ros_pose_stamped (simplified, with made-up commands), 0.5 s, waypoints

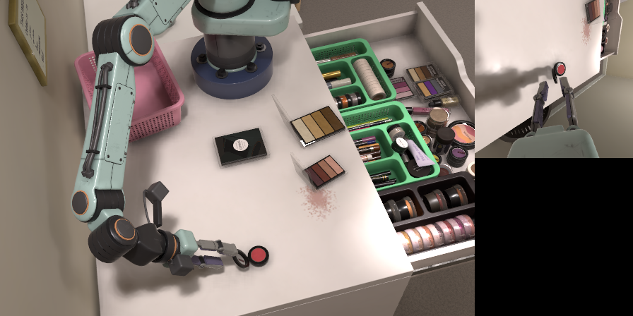R 453 56 56, -32 55 -77, -38 67 63, 23. Camera 791 193 799, -57 -15 -81, -15 99 -8
pose: {position: {x: 0.4531, y: 0.0559, z: 0.0561}, orientation: {x: 0.243, y: -0.910, z: -0.326, w: 0.087}}
gripper: {position: 0.0229}

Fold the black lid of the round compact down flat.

pose: {position: {x: 0.4496, y: 0.0632, z: 0.0469}, orientation: {x: 0.242, y: -0.910, z: -0.324, w: 0.086}}
